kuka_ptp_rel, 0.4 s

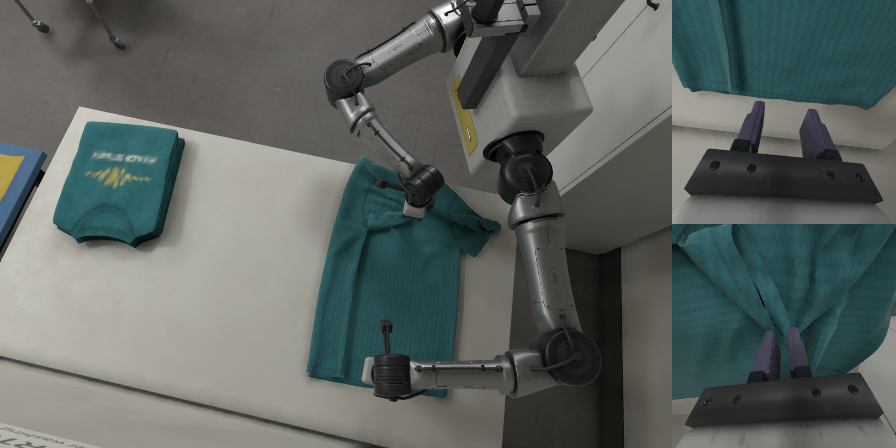R joints 80 -15 -99 107 79 -87 -37, 233 182 53, 0 0 -100, -34 -94 0, 14. L joints 71 90 -76 98 90 -85 78, 396 594 109, 0 0 -100, -94 34 0, 46. Torso joints 236. Base. Camera 534 575 1138, -8 -33 -94, -99 14 3

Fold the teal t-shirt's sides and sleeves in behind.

R: PTP_REL {A1 4.09, A2 1.34, A3 4.40, A4 0.21, A5 4.64, A6 -1.72, A7 -1.82}
R: GRIP(24.0)
L: PTP_REL {A1 0.09, A2 0.10, A3 0.09, A4 0.06, A5 0.04, A6 -0.20, A7 -0.04}
SET_torso({t1 -1.3})
